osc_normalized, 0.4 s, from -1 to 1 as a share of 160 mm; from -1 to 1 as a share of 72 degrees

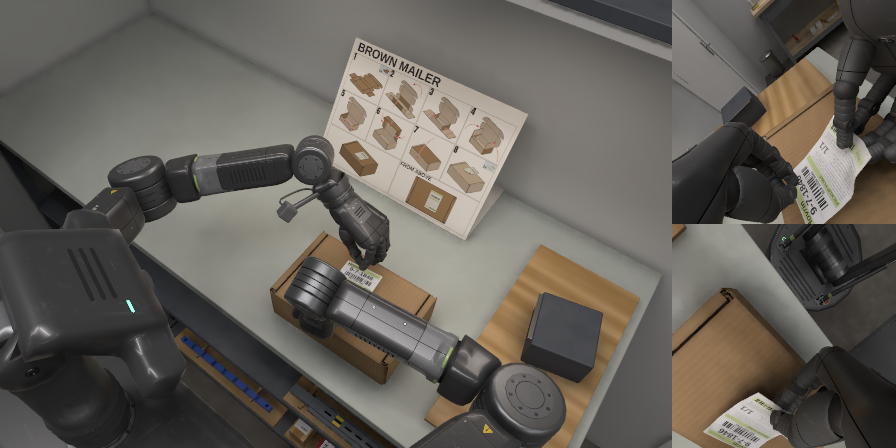R 397 8 970, 79 24 -57, -58 -2 -82, 0, tips 15 39 124, 21 49 125, 4 51 123, -12 47 122, -27 49 109. L 484 22 978, 0 -9 -100, -4 100 -9, 0, tips 15 -41 124, 21 -51 125, 4 -50 124, -13 -51 122, -28 -53 109. Base. Camera 0 -286 1832, 49 37 -79, 62 -79 1

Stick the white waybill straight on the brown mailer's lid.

[0.000, -0.002, -0.001, 0.004, -0.004, -0.074, 1.00, 0.000, 0.000, 0.000, 0.000, 0.000, 0.000, 0.000, 0.000, 0.000, 0.000, 0.000, 0.000, 0.000, 0.000, 0.000, 0.000, 0.000, 0.000, 0.000, 0.000, 0.000, 1.00, 0.000, 0.000, 0.000, 0.000, 0.000, 0.000, 0.000, 0.000, 0.000, 0.000, 0.000, 0.000, 0.000, 0.000, 0.000, 0.000, 0.000, 0.000]
